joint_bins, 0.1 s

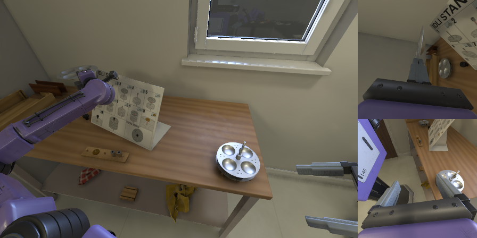R joints 139 82 59 128 129 74 -84, 364 -140 1091, -5 83 -56, 98 14 12, 94. L joints 118 96 69 111 -27 103 -40, 474 672 1124, 35 93 -7, -2 -7 -100, 1. Torso joints 689. Base. Head 27 41. Camera 125 38 1412, 67 34 -66, 45 -89 0

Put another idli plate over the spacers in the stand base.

128 128 128 128 128 128 128 255 129 124 128 135 131 128 128 0 128 128 128 128 128 128
